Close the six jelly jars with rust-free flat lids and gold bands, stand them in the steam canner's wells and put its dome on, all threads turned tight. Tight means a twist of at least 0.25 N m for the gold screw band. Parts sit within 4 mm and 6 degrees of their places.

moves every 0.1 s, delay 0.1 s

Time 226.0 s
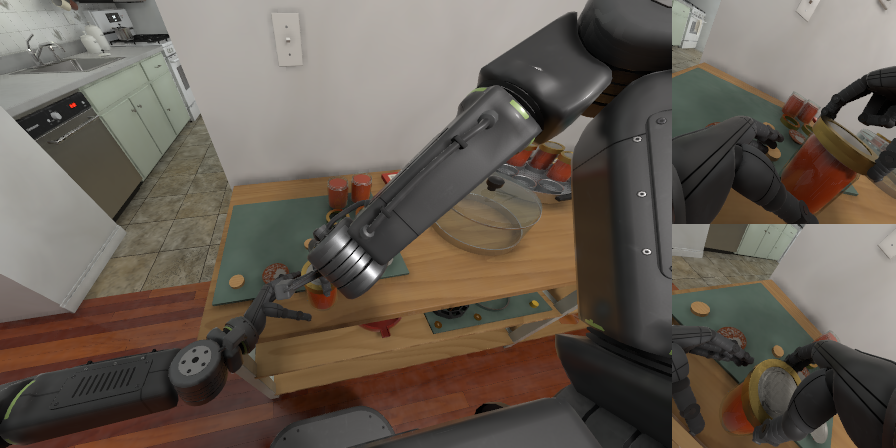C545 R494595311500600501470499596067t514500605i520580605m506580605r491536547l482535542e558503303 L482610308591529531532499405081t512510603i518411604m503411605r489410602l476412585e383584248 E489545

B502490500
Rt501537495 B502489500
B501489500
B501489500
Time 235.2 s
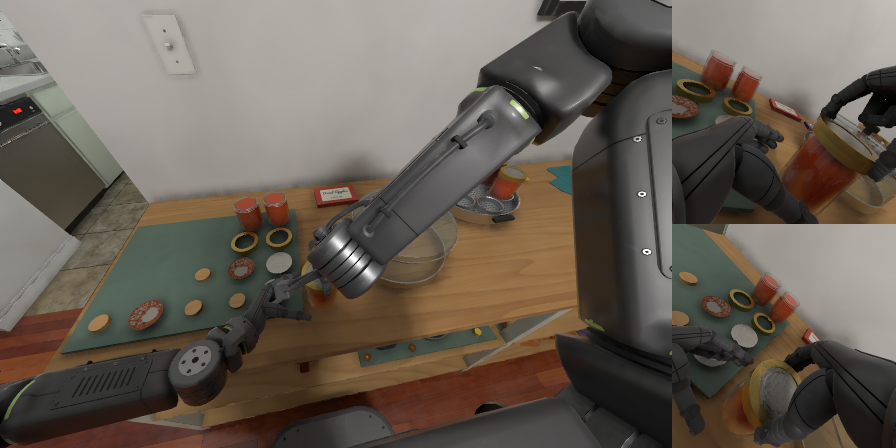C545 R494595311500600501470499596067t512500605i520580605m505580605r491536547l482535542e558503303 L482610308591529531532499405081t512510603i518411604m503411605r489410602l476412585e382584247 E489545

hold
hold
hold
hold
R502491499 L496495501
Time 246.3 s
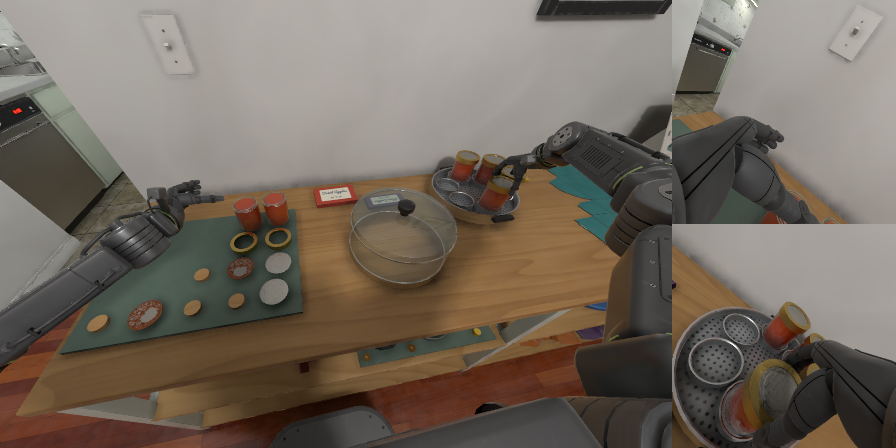C545 R627598393500600500496500600075t512497604i520584605m505583605r491536547l482535542e606549300 L422582361555529578582500442081t512510603i518411604m503410605r489410602l476412585e380579248 E489545

Rr500499503l501497504
Rr500498505l500499503
Rr500499503
Rr500500503l500500501
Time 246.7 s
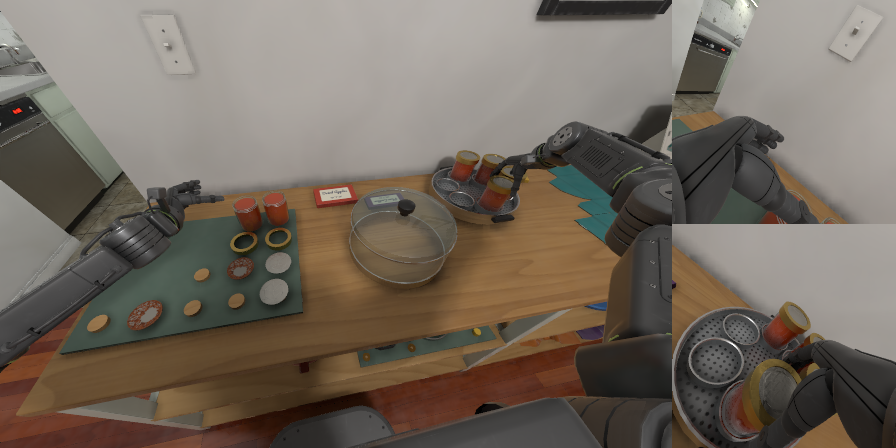C545 R627598393500600500496500600081t512489603i520590604m505590605r491534551l482533546e606549300 L422582361555529578582500442081t512510603i518411604m503410605r489410602l476412585e380579248 E489545

Rr500500503l500500502
Rr500500502
Rr500500502 L500501499
R499495498r500500501l500500501 L500507500
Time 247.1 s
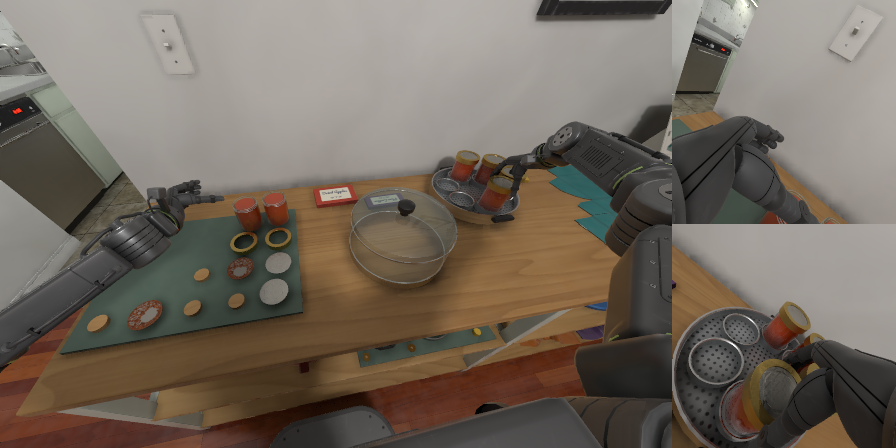C545 R627598393500600500496500600081t512489603i520590604m505590605r491534555l481534548e606549300 L422582361555529578582500442081t512510603i518411604m503410605r489410602l476412585e380579248 E489545

R497491497 L500516500
R490484493500499500500 L501530500
R479477489500498500500l501500501 L501542500
R465473482500496500500 L501550500e511525497
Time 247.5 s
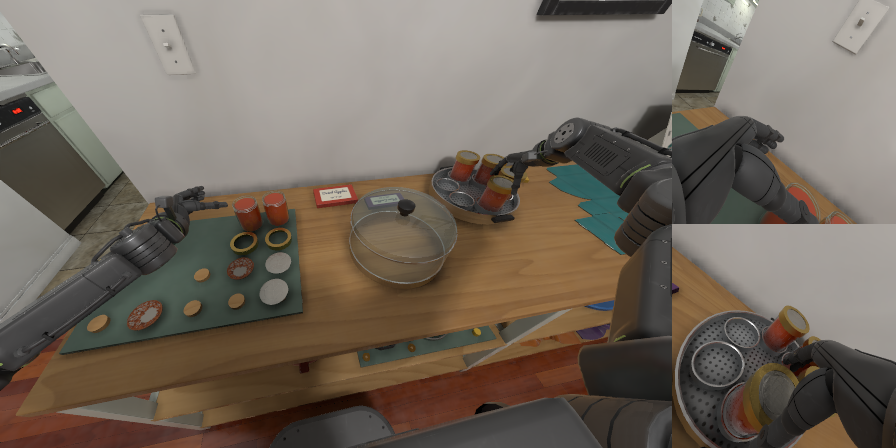C545 R624594391500600500495500600081t512489603i520590604m505590605r491534555l481534549e609547296 L422591361555529578582500442081t512510603i518411604m503410605r489410602l476412585e382584247 E489545

R451473476500494500500 L501550500
R439477471500492501500l500499501 L501541499
R432481467500491501500 L501528499e512523496
R428486465500490501500 L500515499
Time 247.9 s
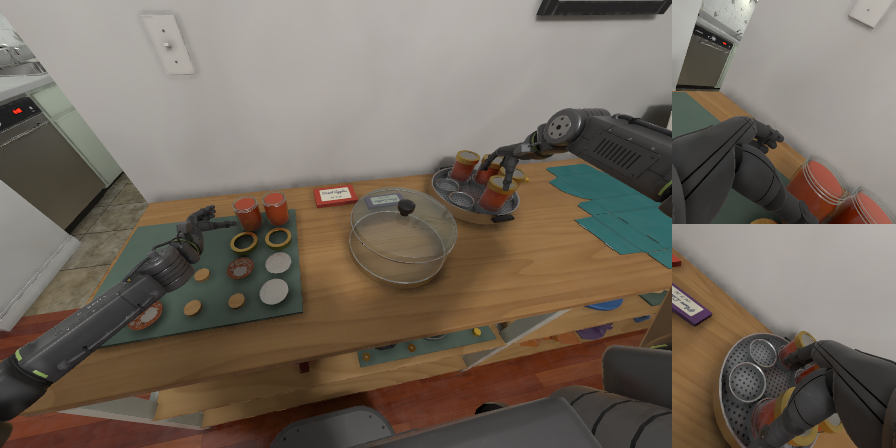C545 R605586383501600500487500599081t512489603i520590604m505590605r491534555l482533550e616544285 L423606361555529578581500442081t512510603i518411604m503410605r489410602l476412585e386592246 E489545

R427489464500489501500e509498484
R426491465499488501500
R425493465499487501500
R425495465499487501500
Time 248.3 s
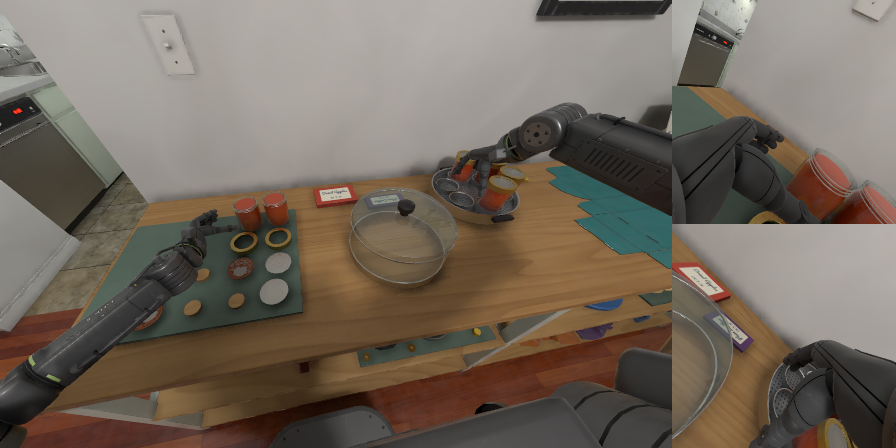C545 R580583371501600501474499596081t512489603i520590604m505590605r491534555l482533550e619543281 L423608362555529578582500442081t512510603i518411604m503410605r489410602l476412585e387594246 E489545

R426496464499487501500
R426497464499488501500e492489511
R426497464499488501500e488486516
R425498464499488501500e483482521
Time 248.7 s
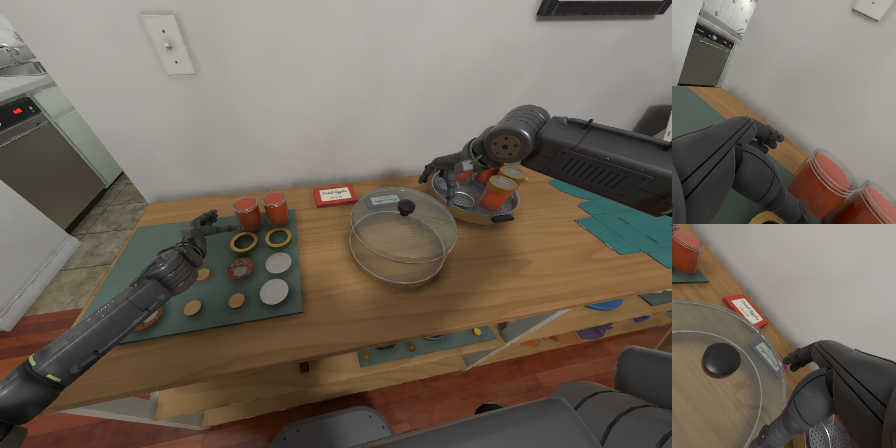C545 R555582359501600501460499592081t512489603i520590604m505590605r491534555l482533550e617541284 L423608362555529578582500442081t512510603i518411604m503410605r489410602l476412585e387594246 E489545

R426500465499488501500
R426502465499489501500
R428504465499490501500
R434505468499491501500e466481531
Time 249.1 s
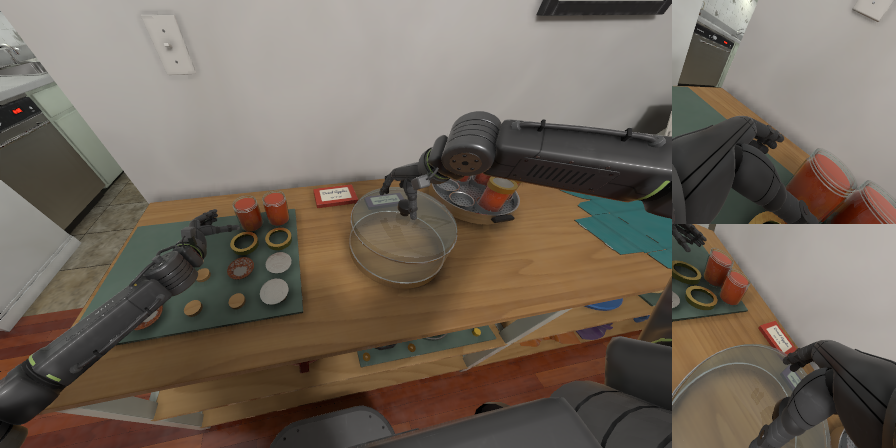C545 R530582347500600500449500586081t512489603i520590604m505590605r491534555l482533550e609534293 L423608362555529578582500442081t512510603i518411604m503410605r489410602l476412585e387594246 E489545

R443507472500493501500
R458507479500495501500
R472506486
R486503492500498500500
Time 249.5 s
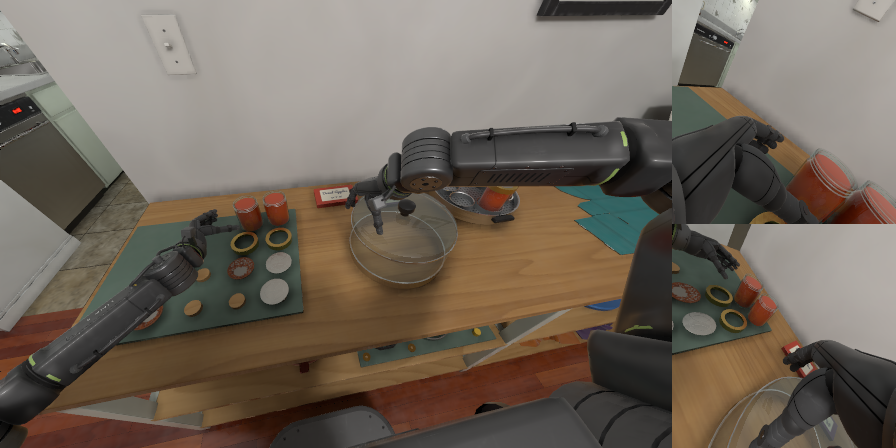C545 R514585340500600500443500582081t512489603i520590604m505590605r491534555l482533550e600530301 L423608362555529578582500442081t512510603i518411604m503410605r489410602l476412585e387594246 E489545

hold
R499500498
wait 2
L500500499
hold
R501500500
hold
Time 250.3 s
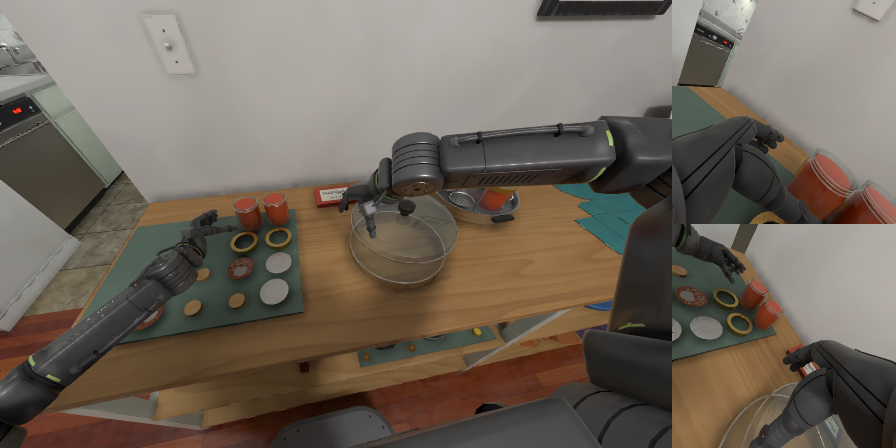C545 R512585339500600500442500582081t512489603i520590604m505590605r491534555l482533550e599530301 L423608362555529578582500442081t512510603i518411604m503410605r489410602l476412585e387594246 E489545

R502500500
R501500500
hold
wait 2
Re500505499 L503501503e501507505
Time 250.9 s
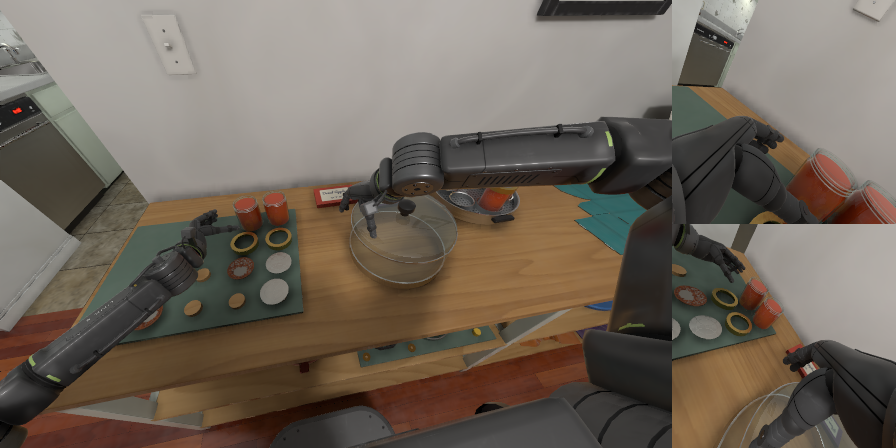C545 R512585339500600500442500582081t512489603i520590604m505590605r491534555l482533550e599530301 L423608362555529578582500442081t512510603i518411604m503410605r489410602l476412585e387594246 E489545

L507504507e505509510
L513508516
L518512523
L521515527
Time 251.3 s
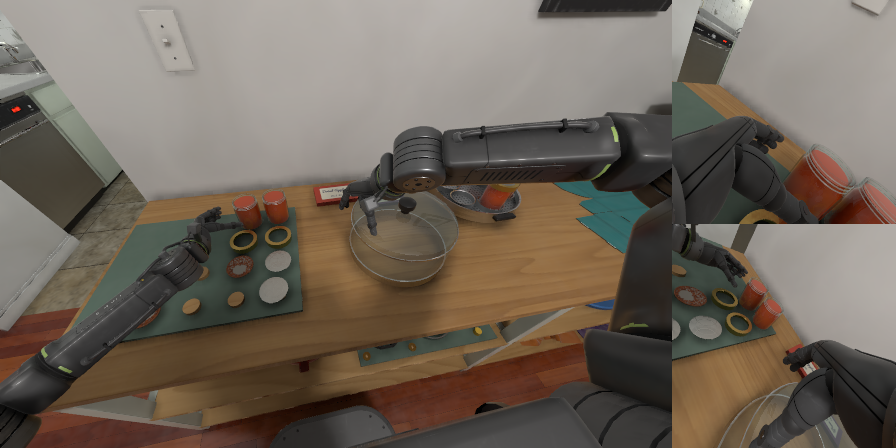C545 R512583339500600500442500582081t512489603i520590604m505590605r491534555l482533550e599529301 L426609367555529578582500442081t512510603i518411604m503410605r489410602l476412585e391596251 E489545

L522516527
L518513522
L513509516
L507505508
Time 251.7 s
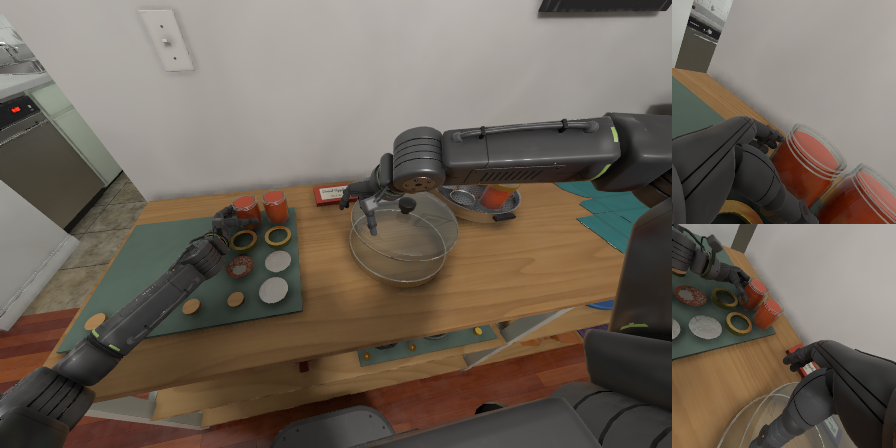C545 R512584339500600500442500582081t512489603i520590604m505590605r491534555l482533550e599529301 L433613375555529578581500442081t512510603i518411604m503410605r489410602l476412585e398601258 E489545

hold
L501500500
hold
hold
hold
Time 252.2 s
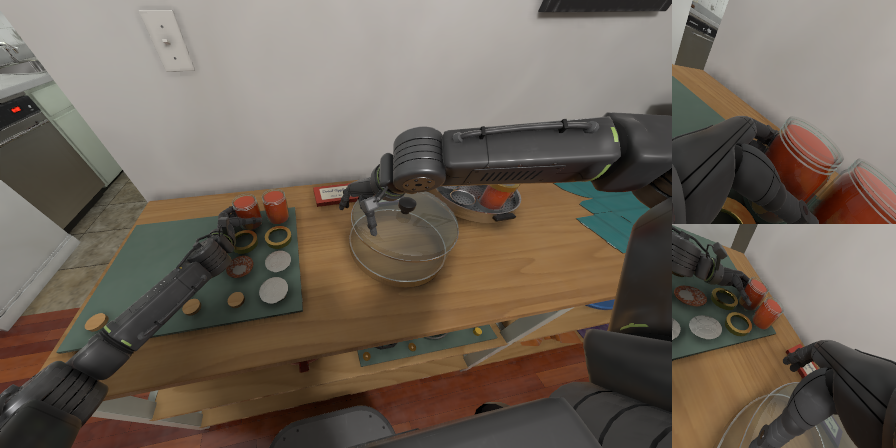C545 R512584339500600500442500582081t512489603i520590604m505590605r491534555l482533550e599529301 L433614376555529578582500442081t512510603i518411604m503410605r489410602l476412585e400601259 E489545

Lt500498501i500505501m500503500r500503500l500502501
Lt500496501i500507501m500505500r500506500l500504502
Lt500495501i500507501m500505500
Lt500495501i500505500m500505500r500505500
Li500505500m500505500r500506500
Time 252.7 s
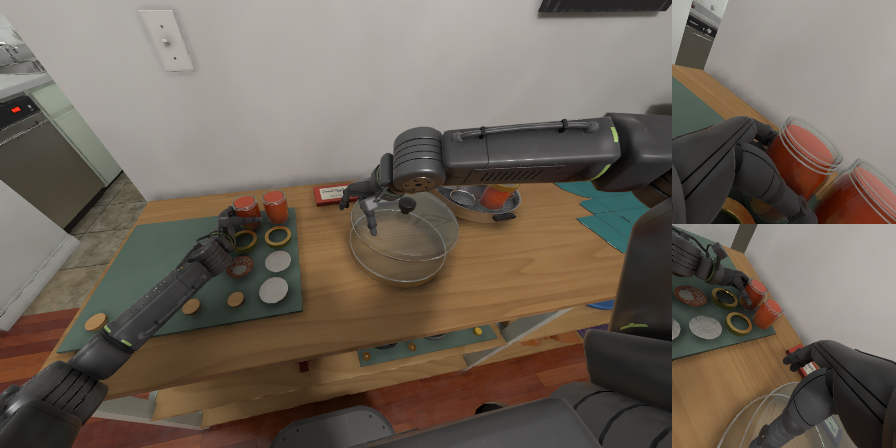C545 R512584339500600500442500582081t512489603i520590604m505590605r491534555l482533550e599529301 L433614376555529578582500442076t512506604i518419605m503416605r489416602l476415587e400601259 E489545

Lm500505500
Lt501503500i500499500m500505500r500506500l501505503
Lm500505500r500506500l501510504
Lt500497500i500504500m500501500
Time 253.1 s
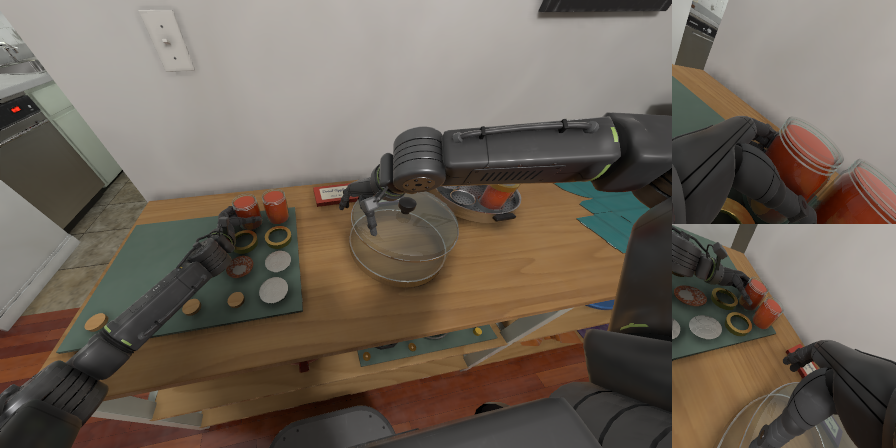C545 R512584339500600500442500582081t512489603i520590604m505590605r491534555l482533550e599529301 L433614376555529578582500442074t513507604i518419605m503420605r489422602l477420590e400601259 E489545

Lt500480503i500512501m500505500r500503500l500505502
Lt501466502i499519500m500508500r500505500
Lt501465500i499518500m500509500r500506500
Lt502466498i499520499m500510499l500501500
